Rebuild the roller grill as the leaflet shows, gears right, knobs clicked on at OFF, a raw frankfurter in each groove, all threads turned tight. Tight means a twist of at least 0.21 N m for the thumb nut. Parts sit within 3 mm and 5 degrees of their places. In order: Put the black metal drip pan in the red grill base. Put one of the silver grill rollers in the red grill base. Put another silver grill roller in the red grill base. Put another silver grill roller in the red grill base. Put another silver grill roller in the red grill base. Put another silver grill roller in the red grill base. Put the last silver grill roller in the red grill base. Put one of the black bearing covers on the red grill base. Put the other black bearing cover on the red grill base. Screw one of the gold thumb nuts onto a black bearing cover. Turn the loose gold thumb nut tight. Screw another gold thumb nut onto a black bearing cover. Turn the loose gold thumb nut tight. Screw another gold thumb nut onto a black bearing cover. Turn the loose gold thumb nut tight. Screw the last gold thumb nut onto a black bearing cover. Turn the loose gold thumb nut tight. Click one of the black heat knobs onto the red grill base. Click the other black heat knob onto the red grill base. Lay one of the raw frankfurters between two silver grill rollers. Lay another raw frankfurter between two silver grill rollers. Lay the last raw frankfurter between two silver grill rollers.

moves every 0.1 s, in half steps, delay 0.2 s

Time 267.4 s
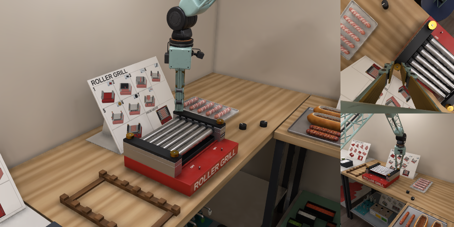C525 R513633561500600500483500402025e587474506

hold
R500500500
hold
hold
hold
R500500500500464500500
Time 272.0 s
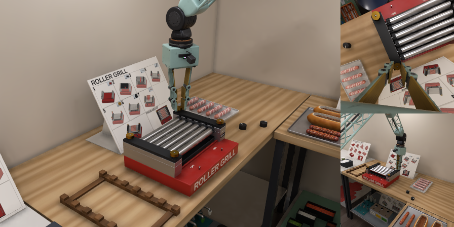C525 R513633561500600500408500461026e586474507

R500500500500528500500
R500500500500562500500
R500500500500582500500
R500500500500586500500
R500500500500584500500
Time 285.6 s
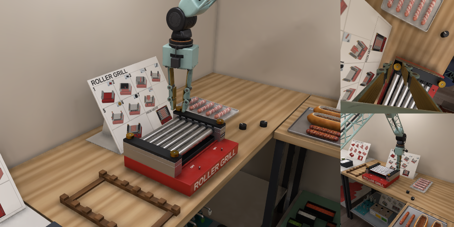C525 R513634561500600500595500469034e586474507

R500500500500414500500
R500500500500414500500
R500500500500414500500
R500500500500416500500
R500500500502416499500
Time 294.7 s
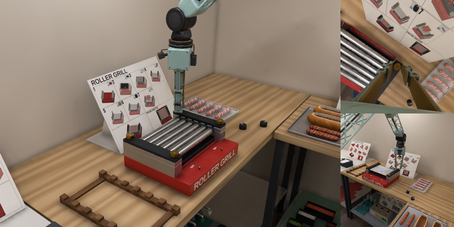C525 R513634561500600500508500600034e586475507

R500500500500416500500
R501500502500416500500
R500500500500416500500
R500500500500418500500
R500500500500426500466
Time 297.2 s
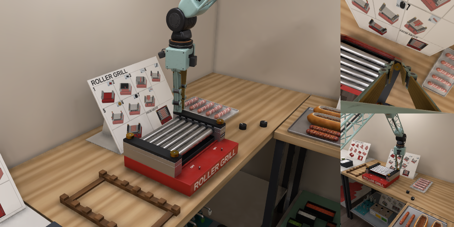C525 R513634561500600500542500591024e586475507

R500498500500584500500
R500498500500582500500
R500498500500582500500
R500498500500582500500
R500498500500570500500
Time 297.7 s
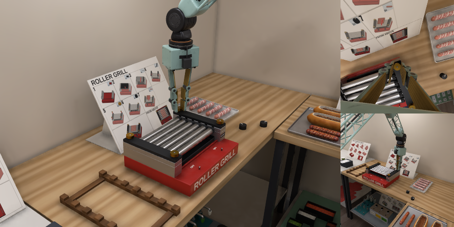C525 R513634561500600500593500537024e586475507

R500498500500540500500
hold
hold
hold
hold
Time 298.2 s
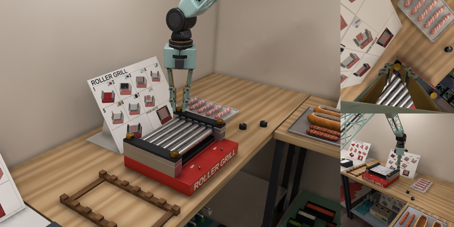C525 R513635561500600500600500491024e586475507

hold
R500496500
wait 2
R500496500500520500500
R500496500500538500500
R500496500500548500500
R500496500500548500500
R500496500500548500500
R500496500500548500500
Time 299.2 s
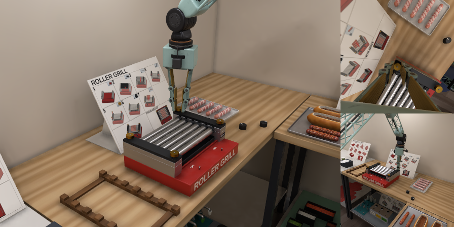C525 R513635561500600500596500474024e586475507

R500496500500550500500
R500496500500546500500
R500496500500530500500
R500496500500514500500
hold
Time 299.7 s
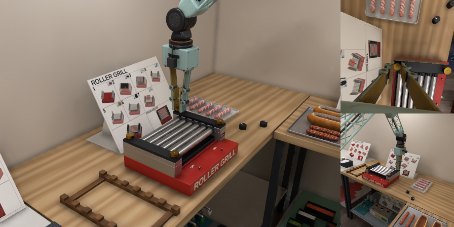C525 R513635561500600500575500433024e586475507

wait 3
R500494500
hold
hold
R500494500500522500500
R500494500500538500500
R500494500500532500500
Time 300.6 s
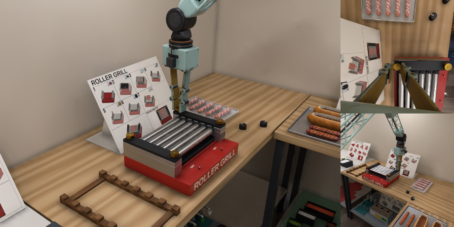C525 R513635561500600500571500430025e586475507

R500494500500516500500
hold
hold
R500492500501504502511
hold
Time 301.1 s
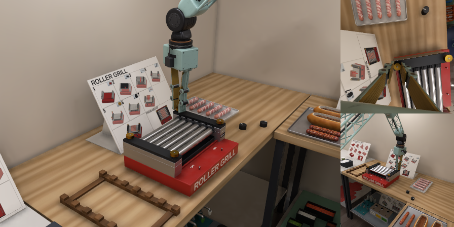C525 R513635561500600500558500419025e586475507

hold
hold
hold
hold
hold
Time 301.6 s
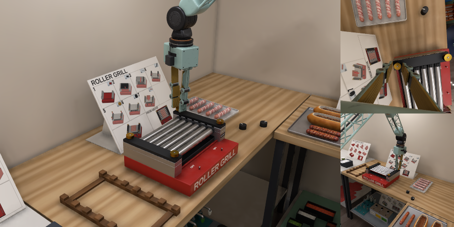C525 R513633561500600500557501418036e587474506

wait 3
R500504500
hold
R500504500
hold
hold
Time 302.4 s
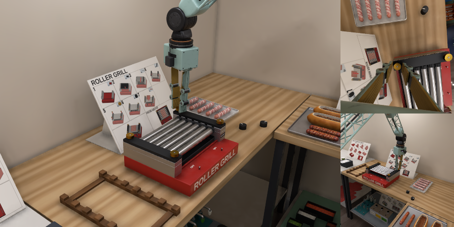C525 R513634561500600500557500418036e586474507

R500490500
R501476502
R506458500
R514450504
R533456508499502498500
R554472514499504498503
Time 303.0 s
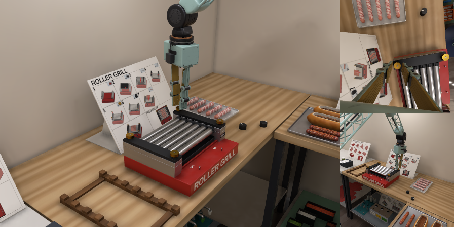C525 R513630561500600500557501418036e588472506

R579500522499508498500
R597522528499508498504
R611536532499508498500
R614542532499508498500
R615542531500510500500
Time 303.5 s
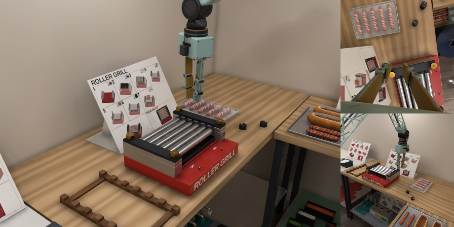C525 R529626565500600500553500415040e598464507

R614542532500510497503
R614540529500510497500
R612542530500508497500
R610544530500508497500
R601546527500508497500
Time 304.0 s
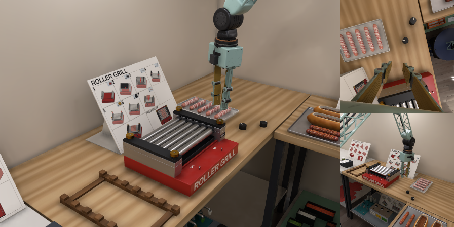C525 R559637573499600500546500411043e611461517

R582546522502506496500
R560540518502504496503
R532532510
R514522504500502497500
R503512500
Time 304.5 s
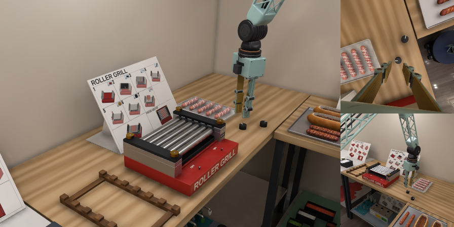C525 R581647579499600500541500409043e620464528

hold
hold
hold
hold
hold
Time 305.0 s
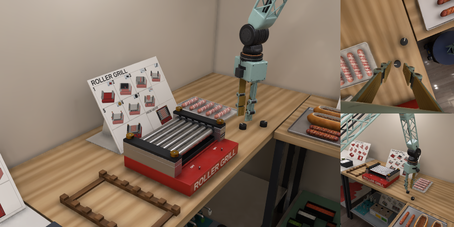C525 R584651580500600500540500408046e620466530

hold
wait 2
R499512498500502500500
R497526497500504500500
R497542497500506500500
R500548497
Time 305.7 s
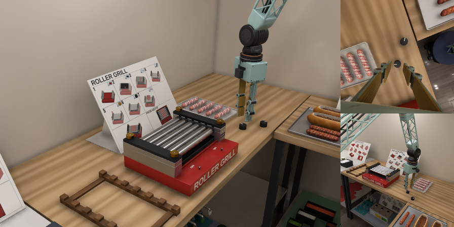C525 R584653580500600500539500408046e620466530

R500542497
R500528500
R500512500
hold
hold
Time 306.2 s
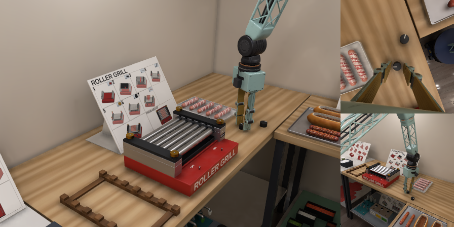C525 R584662579500600500537499407046e616473534

R500500500500502500460
R500500500500502500460
R500500500500500500460
R500500500500500500462
R500500500
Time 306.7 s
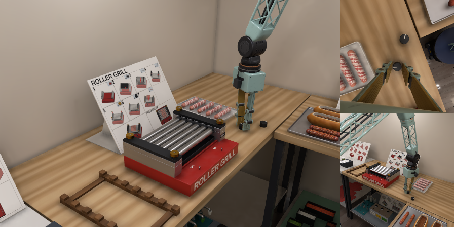C525 R584662579500600500536500407031e616474535

hold
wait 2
R500490500
R500474500
R500450500
R500432500
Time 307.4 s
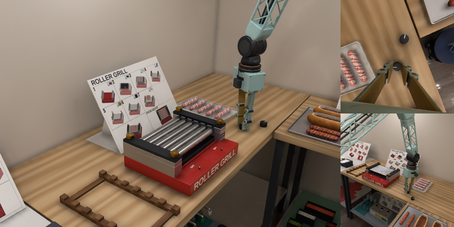C525 R584662579500600500536500407030e616473534

R500410500
R499400496
R494402487499498498500
R485414473499496498500
R470438449499494498500
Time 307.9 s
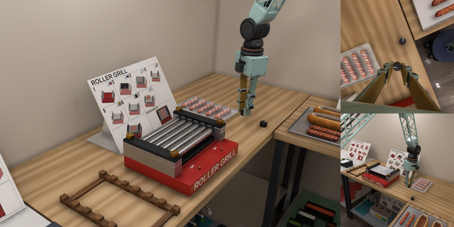C525 R584643579499600500536501407030e623460525

R458458426499492498500
R445476405499490498500
R439486394497488500500
R437492388497488500500
R437492386496488501500
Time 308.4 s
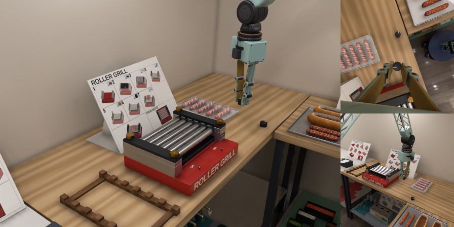C525 R577628567500600501541501409030e622449509

R438492384496488501500
R437492388496488501500
R437492388496488501500
R437492389496488501500
R437492389496488501500
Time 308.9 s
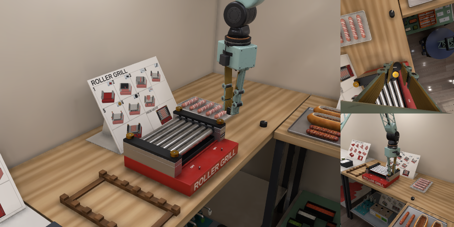C525 R559625536501600502551501414030e612444491

R437492386494488502500
R437492386494488502500
R438494387496488501500
R439496392496488501500
R442502397496490501500
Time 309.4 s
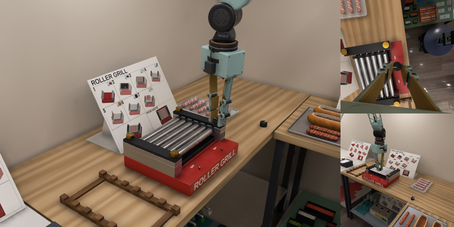C525 R543623507501600502560501420030e604443474

R453518417494492502500
R464538436494494502500
R479562463
R489576483497498503500
R497580497
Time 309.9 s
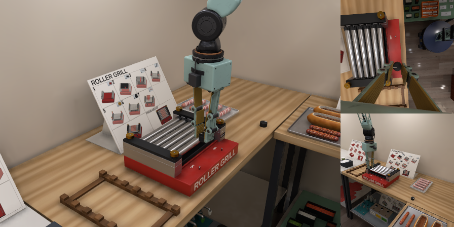C525 R530626483501600501566500425030e594445461

R500568500
R501548502
R500530500
R500514500
hold
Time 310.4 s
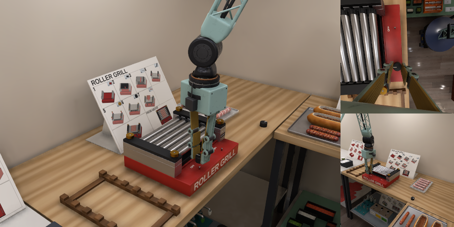C525 R528642481501600500567499426030e583456464

hold
hold
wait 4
R500504500
R500506500
R500510500
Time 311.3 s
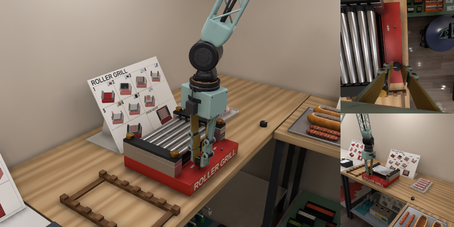C525 R528645481500600500567500426030e582457464

R500510500
R499510498
R500510500
R500510500
R500512500
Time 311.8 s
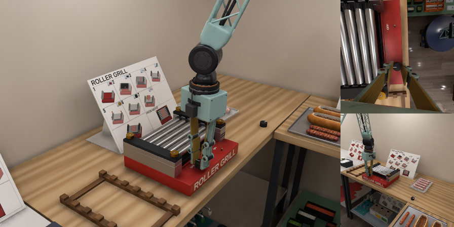C525 R528647481500600500567500426030e581458464

R500510500
R500510500
R500510500
R500512500
R500500500
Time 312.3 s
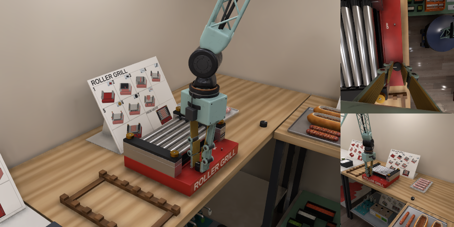C525 R528650481500600500567500426030e579460465

hold
hold
hold
hold
hold
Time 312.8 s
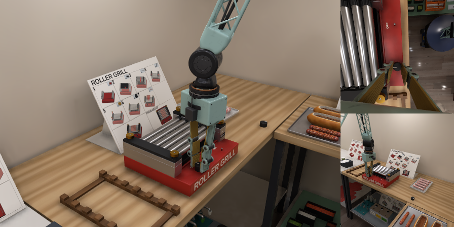C525 R528650481500600500567500426030e579460465

R500498500
R500496500
hold
R500494500
hold
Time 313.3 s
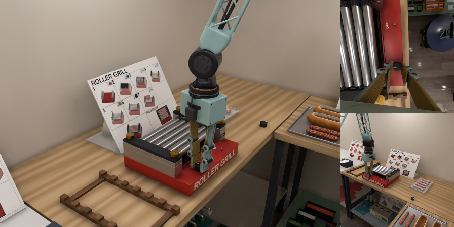C525 R528650481500600500567500426030e579460465

hold
R500500500
hold
hold
hold
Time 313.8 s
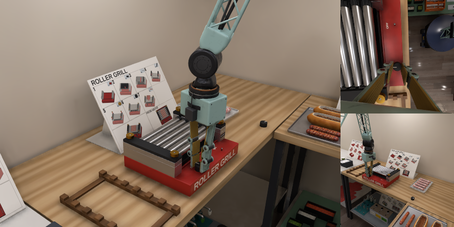C525 R528650481500600500567500425030e579460465

R500500500500500500514
hold
hold
hold
hold
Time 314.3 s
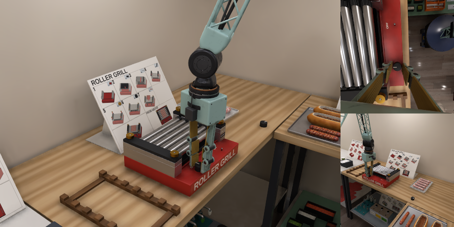C525 R528650481500600500567500425044e579460465

hold
R500486500
R500468500
R500442500
R500426500
R503410503
R506402508500498500500
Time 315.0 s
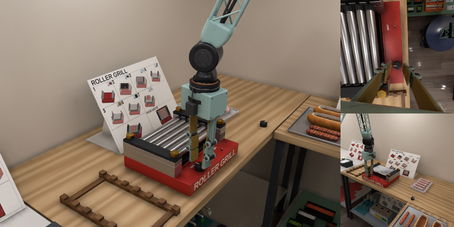C525 R528644481500600500567500425044e583456464

R517416523
R531438542
R548472569500498497500
R567494588500496497500
R576508598
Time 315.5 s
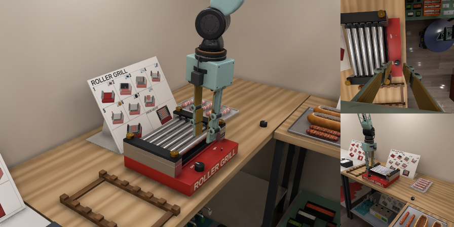C525 R531622485499600500567501426044e599443462

R581514604500496497500
R579516606
R581518607502496499500
R581516604503496497500
R579514606503496497500
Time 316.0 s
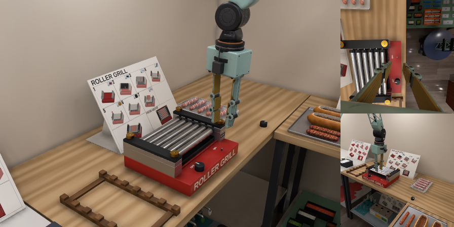C525 R550623510499600499570500429044e608441477

R581516607
R581516607505496496500
R581516607505496496500
R579516606505496496500
R582516606
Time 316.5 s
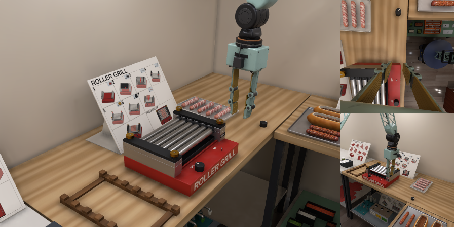C525 R571627537499600498572500431044e619443496

R581516604503496497500
R581516607
R579518609506496498500
R577522600506496498500
R571526592505496496500
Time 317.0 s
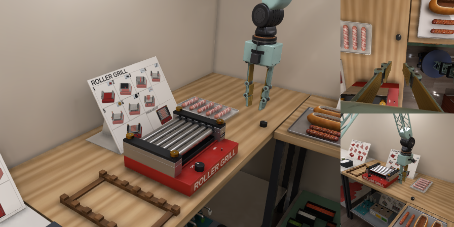C525 R592631564499600498575500434044e630447514

R558540574
R540556553
R522564529
R509564513
R500550503
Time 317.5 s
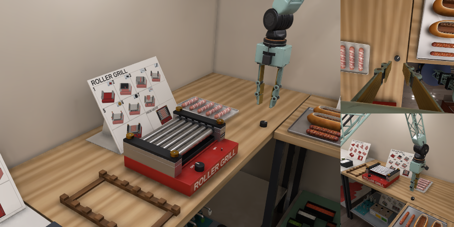C525 R608639585499600498576499435044e638456530

R500534500504498499500
R500516500
hold
hold
hold
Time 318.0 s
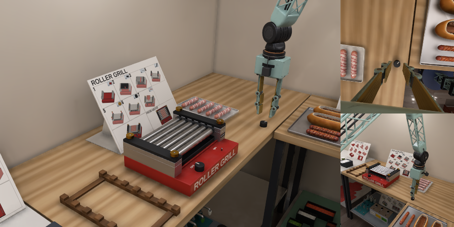C525 R609650587500600499577499436044e635463536

hold
hold
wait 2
R499508498
R497518497500496500500
R497530497500494500500
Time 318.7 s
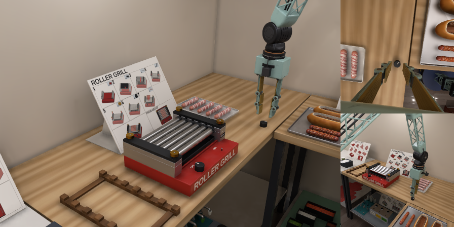C525 R609650587500600500577500436044e635463536

R497538497500494500500
R497542497
R499538498
R502528499
R500518500
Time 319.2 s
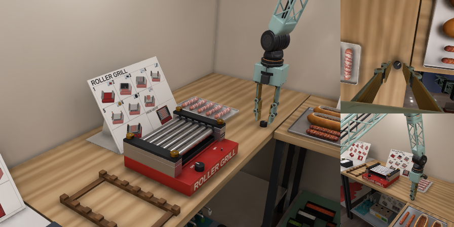C525 R608659586500600500579500439044e633468540

hold
R500502500
R500500500500500500460
R500500500500500500460
R500500500500500500460
R500500500500500500460
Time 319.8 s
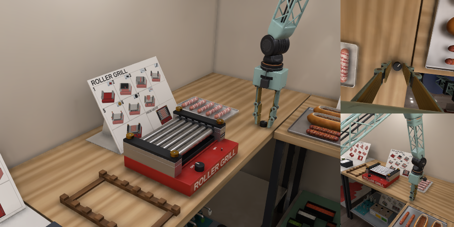C525 R608663586500600500579500439044e631471542

hold
hold
hold
hold
R502488499
R502474499
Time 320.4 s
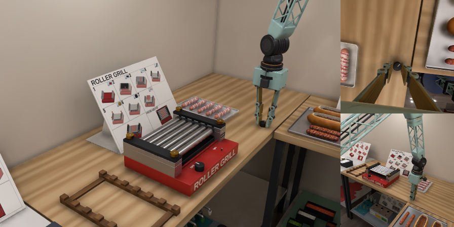C525 R608662586500600500579500439030e631471542

R499448498500498500500
R495430494500494500500
R483422477497482500500
R469426458497466500500
R450440435499446498500
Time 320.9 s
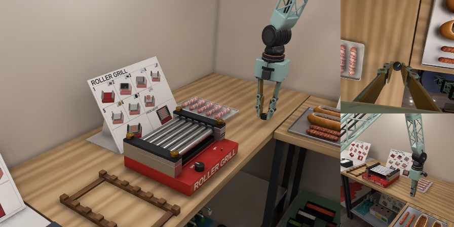C525 R608651585500600501581501441030e634464536

R434452417499430498500
R426464403499420498500
R422468399497416500500
R422470396496416501500
R419468396496414501500
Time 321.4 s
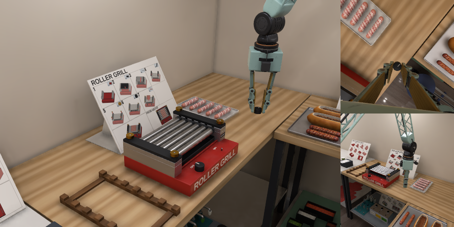C525 R595638568501600502599500487030e628451518

R420468397496414501500
R422468396496416501500
R422470396496416501500
R421470394496414501500
R420472397494416500500
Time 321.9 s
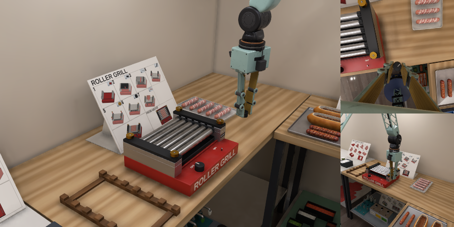C525 R574630542501600502581498559030e618444498

R425476403493420501500
R438496418494432502500
R451520436494448502500
R469552461495468504500
R483572480497484503500
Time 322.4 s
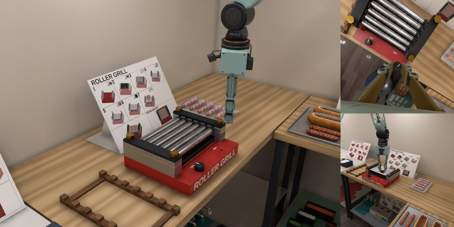C525 R554624515501600502517498599030e610441480

R493578495497494503500
R497572500
R501552502
R502534499
R500514500
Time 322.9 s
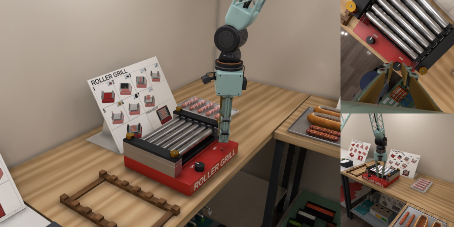C525 R551641511501600499506501600030e598451484

hold
hold
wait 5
R500504500
R500508500
R499510498
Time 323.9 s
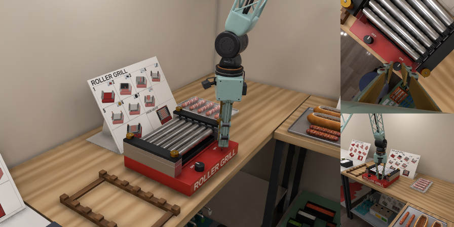C525 R551644511500600500506500600030e595453485

R499510498
R500510500501500502500
R500512500
R500512500
R500512500
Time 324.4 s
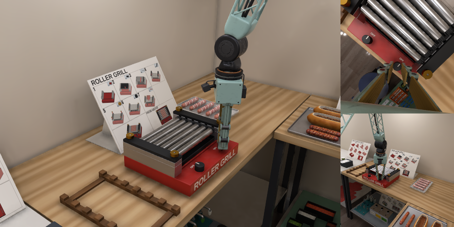C525 R551647511500600500506500600030e594455486

R500512500
R500512500
R500512500
R500500500
hold
